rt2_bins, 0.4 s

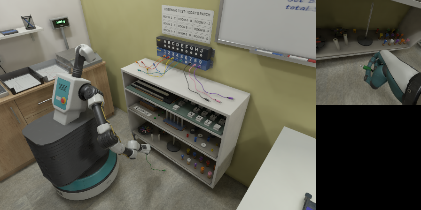R 308 -442 285, 23 30 -93, 72 -69 -5, 0, tips 17 36 106, 19 57 107, 6 46 62, -10 43 56, -22 42 51. Base. Camera -536 -1176 1549, 67 46 -58, 55 -83 -3

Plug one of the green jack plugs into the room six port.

0 155 123 149 117 99 106 255 128 128 128 128 128 128 128 128 128 128 128 128 128 128 128 128 128 128
